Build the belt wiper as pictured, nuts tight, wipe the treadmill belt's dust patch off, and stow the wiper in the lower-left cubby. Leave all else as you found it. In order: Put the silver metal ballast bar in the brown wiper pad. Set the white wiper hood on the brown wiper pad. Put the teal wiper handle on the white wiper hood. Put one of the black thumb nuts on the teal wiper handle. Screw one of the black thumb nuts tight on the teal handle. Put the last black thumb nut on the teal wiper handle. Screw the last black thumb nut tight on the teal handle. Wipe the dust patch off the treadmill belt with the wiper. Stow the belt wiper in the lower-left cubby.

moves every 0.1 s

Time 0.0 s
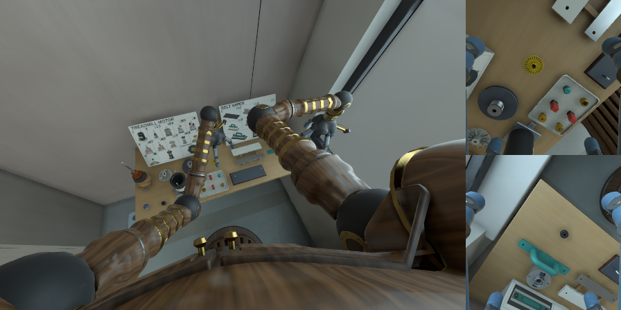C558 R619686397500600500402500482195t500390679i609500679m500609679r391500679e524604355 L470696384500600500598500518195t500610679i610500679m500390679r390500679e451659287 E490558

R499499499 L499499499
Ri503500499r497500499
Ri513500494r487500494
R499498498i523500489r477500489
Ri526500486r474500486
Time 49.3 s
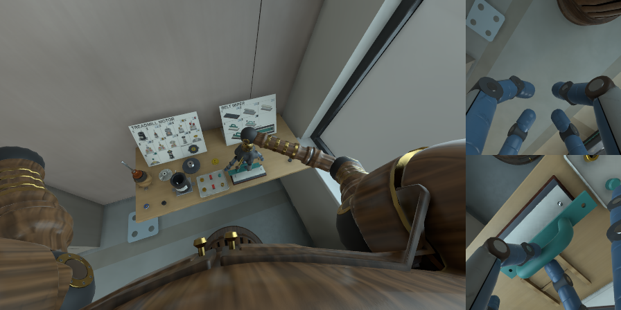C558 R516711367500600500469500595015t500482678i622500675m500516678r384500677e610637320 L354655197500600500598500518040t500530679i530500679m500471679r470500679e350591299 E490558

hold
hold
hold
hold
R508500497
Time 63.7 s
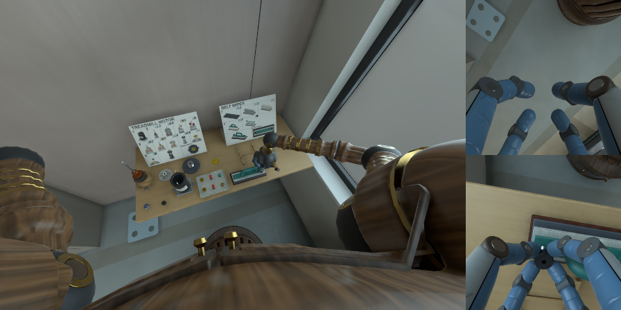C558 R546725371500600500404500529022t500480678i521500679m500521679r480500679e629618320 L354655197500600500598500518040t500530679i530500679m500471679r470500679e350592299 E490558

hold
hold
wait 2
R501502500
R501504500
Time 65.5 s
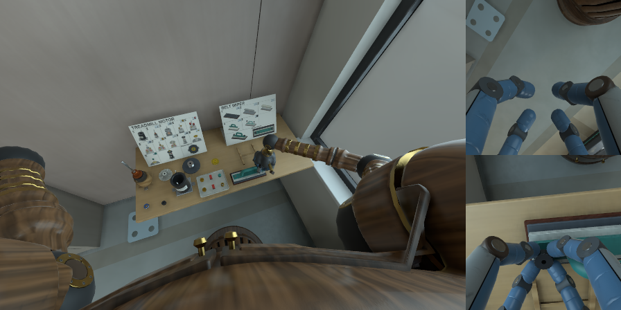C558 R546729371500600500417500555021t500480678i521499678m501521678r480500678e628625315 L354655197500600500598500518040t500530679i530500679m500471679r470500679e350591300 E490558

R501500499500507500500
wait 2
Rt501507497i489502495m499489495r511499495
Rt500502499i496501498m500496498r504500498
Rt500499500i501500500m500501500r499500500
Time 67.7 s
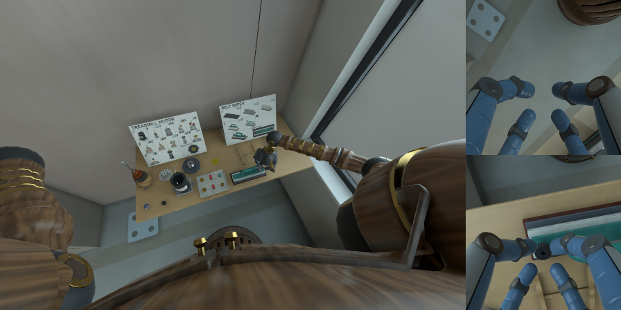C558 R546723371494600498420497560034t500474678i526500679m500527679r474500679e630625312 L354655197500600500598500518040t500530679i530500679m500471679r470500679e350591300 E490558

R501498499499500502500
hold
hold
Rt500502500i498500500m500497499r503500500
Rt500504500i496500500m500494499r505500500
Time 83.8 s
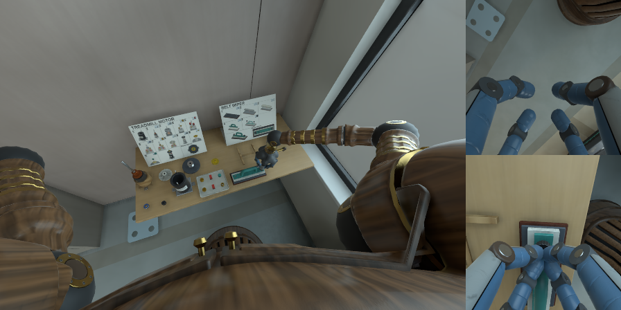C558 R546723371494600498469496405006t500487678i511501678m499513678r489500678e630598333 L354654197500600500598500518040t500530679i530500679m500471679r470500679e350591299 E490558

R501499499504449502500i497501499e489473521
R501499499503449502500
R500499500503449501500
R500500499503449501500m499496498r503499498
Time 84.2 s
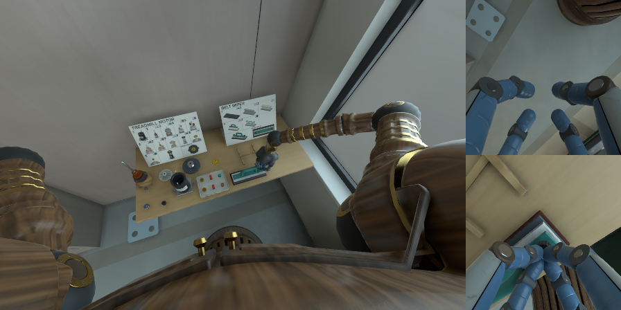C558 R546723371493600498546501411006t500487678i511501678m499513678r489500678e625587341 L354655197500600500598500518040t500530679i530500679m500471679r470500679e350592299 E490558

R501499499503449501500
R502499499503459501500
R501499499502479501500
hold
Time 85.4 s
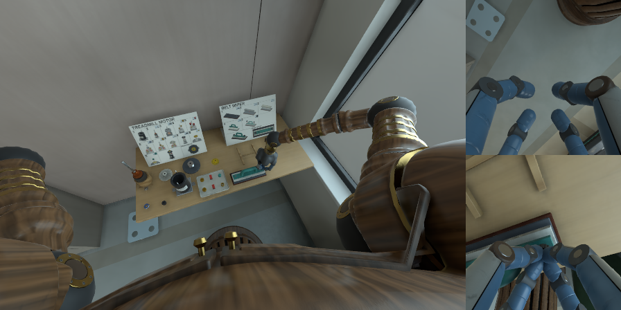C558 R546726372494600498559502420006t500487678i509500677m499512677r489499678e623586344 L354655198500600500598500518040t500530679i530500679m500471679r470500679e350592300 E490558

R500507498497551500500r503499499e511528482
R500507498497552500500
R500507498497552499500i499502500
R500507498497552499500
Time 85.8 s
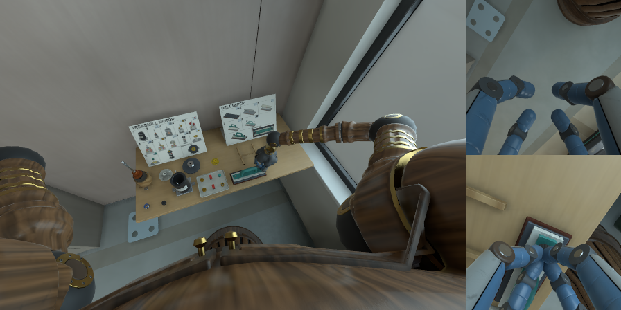C558 R546726372494600498485497401006t500487678i509500677m499512677r490499678e628596336 L354655198500600500598500518040t500530679i530500679m500471679r470500679e350592300 E490558

R501507498496554500500m499497499
R501507498496554500500
R501507498496554499500i498501500m499496499r503499499
R501507498496554499500t500503499i497501500m500495499r504499499e499533478
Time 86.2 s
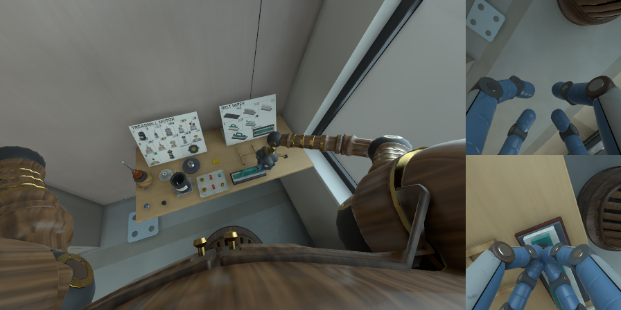C558 R546726372493600498418493443006t500487678i509500677m499513678r490499678e631610325 L354655198500600500598500518040t500530679i530500679m500471679r470500679e350592300 E490558

R500507498496554499500t500504499
R500507498496554499500i496501499m500494498r505500499
R501508498496555499500
R501508498496555499500t500505498m500493497
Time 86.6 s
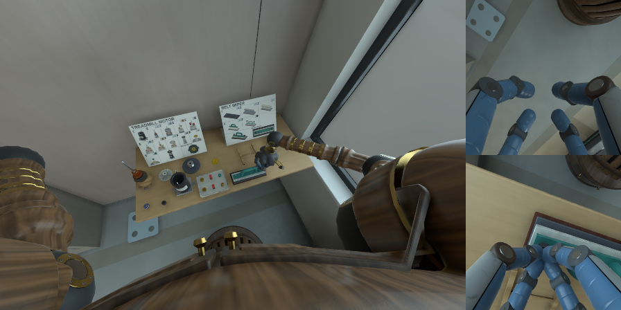C558 R546725372493600498403493522006t500487679i510500678m499512679r491499678e631623314 L354655198500600500598500518040t500530679i530500679m500471679r470500679e350591300 E490558

R501508498496554499500
R500508497496554499500i495501498m500493497e484534475
R500508497495554499500
R500508497495554499500r505501498
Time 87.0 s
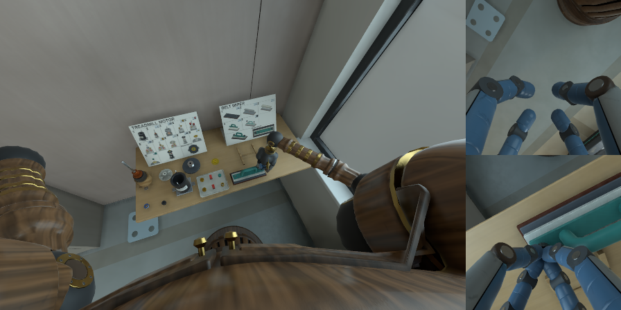C558 R546725372493600498450498586005t500486680i510500679m500512679r491499678e626637302 L354655198500600500598500518040t500530679i530500679m500471679r470500679e350592300 E490558

R500508497496554499500t500506497i494500497m500493497
R500508497496554499500
R500508497495554499500e469532476
R500508498495554499500e466530477
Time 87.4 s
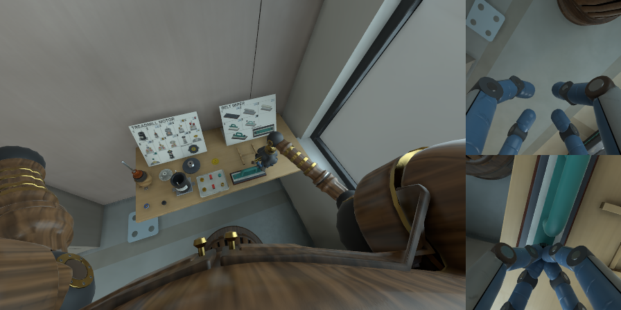C558 R546725372493600499529503596005t500487680i510499679m500511679r491499679e615651290 L354655198500600500598500518040t500530679i530500679m500471679r470500679e350592301 E490558

R500508498495554499500e463529477
R500508497495555499500e459528477
R500508497496555499500e456526478
R499508497496554499500e453524479
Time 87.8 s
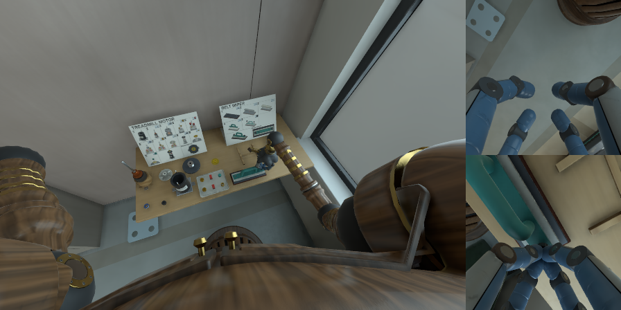C558 R547725372494600499590506543005t500487680i510499679m500511679r491499679e598663280 L354655198500600500598500518040t500530679i530500679m500471679r470500679e350592301 E490558

R499508497496553499500m500493498e451521482
R499503498497538500500e465513490
R499495498
R500494498500487501500i494501497
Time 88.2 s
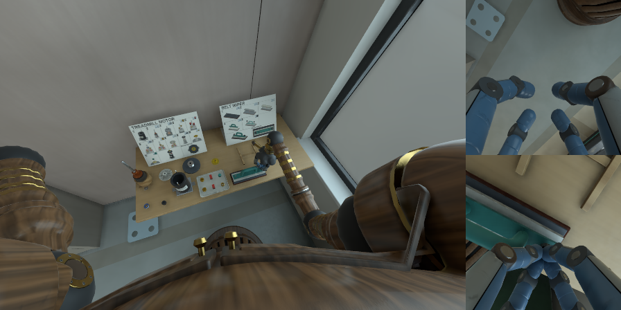C558 R546724371493600498600507505005t500487680i510499679m500512680r490499679e585669275 L354655198500600500598500518040t500530679i530500679m500471679r470500679e351591300 E490558

R502495499502463501500
R503498499503450501500e545480519
R502499499504446501500
R502499500504446502500e544473523
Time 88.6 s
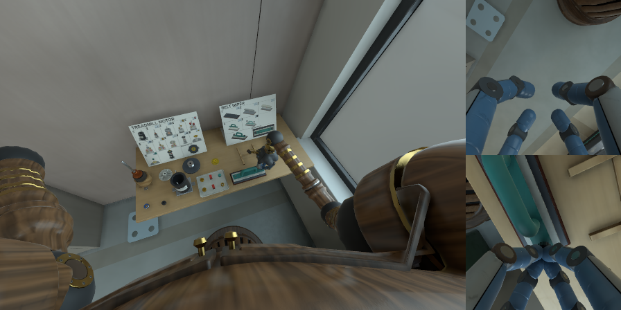C558 R546723371494600498570505572005t500487680i510500679m500512680r490499679e601661282 L354655198500600500598500518040t500530679i530500679m500471679r470500679e350591300 E490558

R501499500503446502500i495500497m500493496
R501499499503446502500r505500497
R501500499503447502500
R502499500503447502500t500505497e530468527
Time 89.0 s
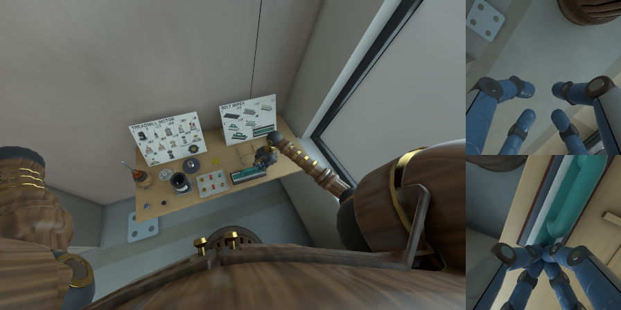C558 R546724371494600498495502600005t500487680i510499679m500512680r490499679e617649292 L354655198500600500598500518040t500530679i530500679m500471679r470500679e350591300 E490558

R502499500503446502500m500494496
R501499499503447502500
R501499499503447502500
R501499499503447502500
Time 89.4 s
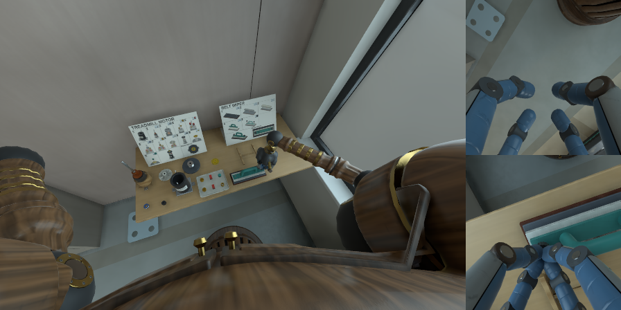C558 R546723371494600498423497564006t500487679i510499679m500512679r490499679e627635304 L354655197500600500598500518040t500530679i530500679m500471679r470500679e350591300 E490558

R501499499503447502500t500505498i495499498
R501499500503447502500m501494497r505499498e510465528
R501499500503446502500
R501499499503446502500i496499497
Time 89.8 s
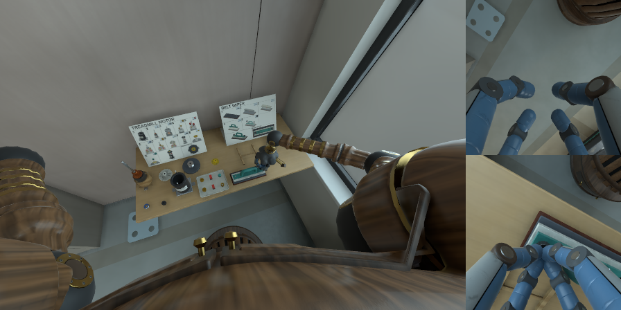C558 R546724371494600498401493487006t500486680i510499679m500512680r490499679e631620316 L354655197500600500598500518040t500530679i530500679m500471679r470500679e350592300 E490558

R501500499504447502500t500505497
R501499499504447502500m500494497r504499497
R500499499504447501500
R500499499503448501500r504500497
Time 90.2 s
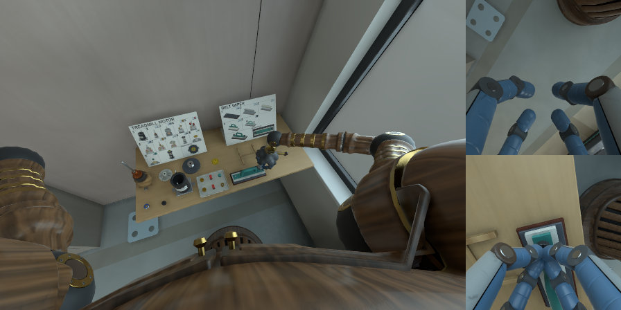C558 R546724371494600498442495419006t500487680i510499679m500512680r490499679e632607326 L354655197500600500598500518040t500530679i530500679m500471679r470500679e350592300 E490558

R501499499503449501500
R501499499503449501500e492472523
R500499499503449502500
R501499500503449502500t500504498
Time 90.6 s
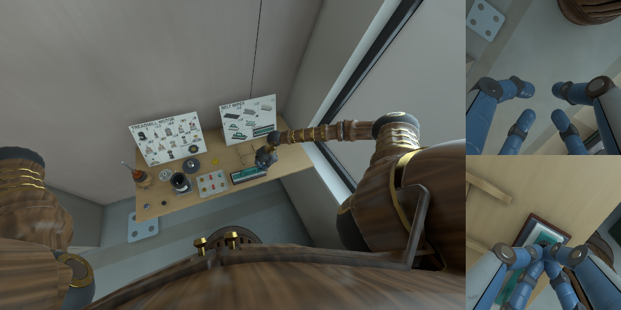C558 R546723371493600498517499401006t500487679i510499679m500512680r490499679e629594335 L354655197500600500598500518040t500530679i530500679m500471679r470500679e350592299 E490558

R501499499503449501500
R501499499504449501500e486475520
R501499499503450502500r504500498
R501499499502458501500
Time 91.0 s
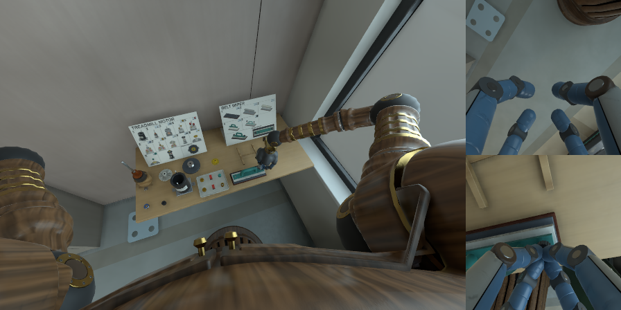C558 R546723371494600498580504440006t500487680i510499679m500512680r490499679e623584344 L354655197500600500598500518040t500530679i530500679m500471679r470500679e350592299 E490558

R500499499502477501500
Ri496500498
hold
R501500499
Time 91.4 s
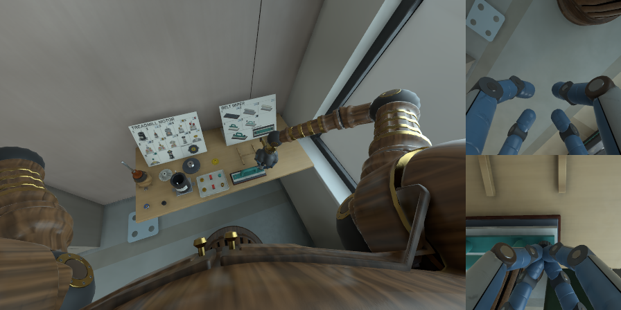C558 R546723371493600498587505451006t500487680i510499679m500512680r490499679e622581345 L354655197500600500598500518040t500530679i530500679m500471679r470500679e350592299 E490558

R501503499
R501510500
R501513500499509500500
R500509499498529499500m500496498
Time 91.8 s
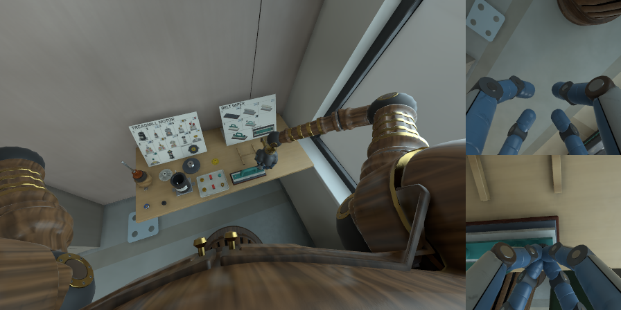C558 R546726372494600498581504441005t500486680i509498678m500510678r490498679e622584345 L354655197500600500598500518040t500530679i530500679m500471679r470500679e350592300 E490558

R500508498497546499500t500504497i497500498
R500508497496553500500
R500508497496554500500i497500498m500497498r503500497
R500508497497553500500i497500499r503500498e508531480
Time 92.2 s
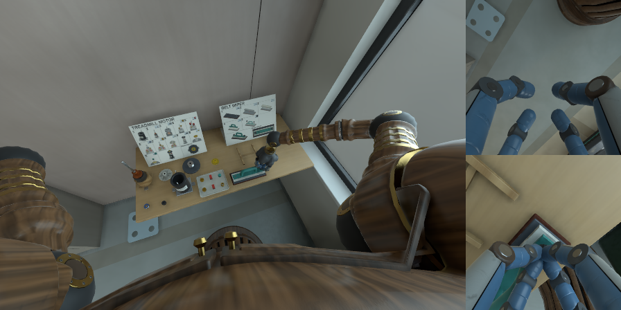C558 R546726372494600498515499401005t500486679i510498677m500510678r490498678e627594337 L354655198500600500598500518040t500530679i530500679m500471679r470500679e350592300 E490558

R499508498497553499500t500504498m499498499
R499507498496554499500t500505498m499497499r504500498
R499507498496554500500i497500499r504500498
R500507498497554500500i496501499m500495498r505500498
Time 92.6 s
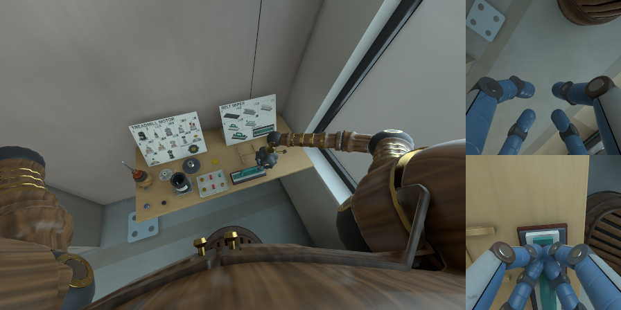C558 R546726372494600497447495415006t500486679i509498677m500511678r490499678e631606328 L354655198500600500598500518040t500530679i530500679m500471679r470500679e350592300 E490558

R500507498497553499500
R500507498496553499500t500506498
R500508498496554499500
R500508498497554499500m499494498r505500499
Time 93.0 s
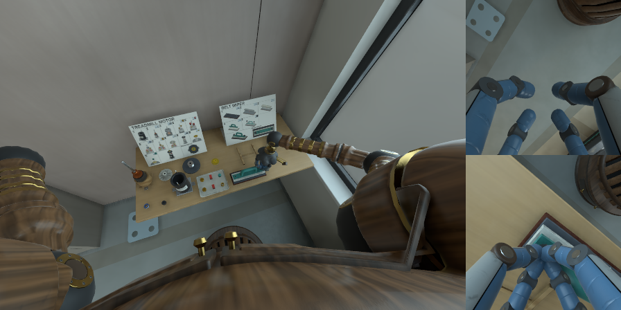C558 R546726372494600498401493490006t500486680i509498678m501512679r491500678e631620317 L354655198500600500598500518040t500530679i530500679m500471679r470500679e350592300 E490558

R500508498497553499500i495502498e491534475
R500508498496553499500t500506497m499493497e488533475
R500508498496554499500e485535474
R500508498496554499500r504501498
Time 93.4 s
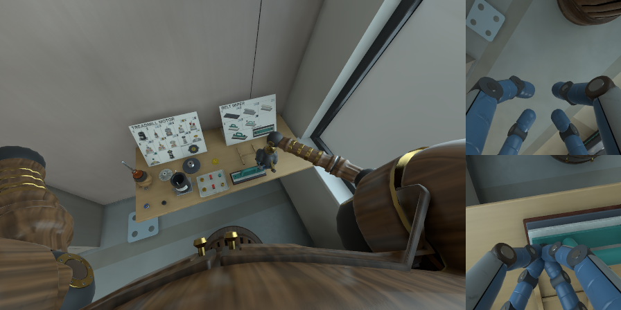C558 R546725372494600498424496565005t500486680i510498679m502511679r492499678e627633306 L354655198500600500598500518040t500530679i530500679m500471679r470500679e350591301 E490558

R500508498496554499500
R500508498496554499500
R500508498496553499500m498494498
R500508498496553499500
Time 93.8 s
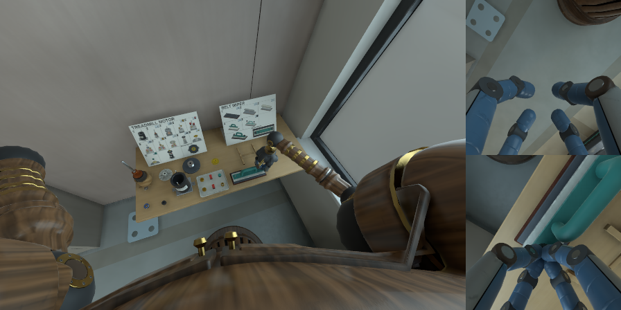C558 R546725372493600498495501600005t500486680i510498679m502510679r491499678e618648293 L354655198500600500598500518040t500530679i530500679m500471679r470500679e350591301 E490558

R501508498496554499500e467529476
R501508498496554499500e465527477
R501508498496554499500e460527478
R501508498495554499500e456526480
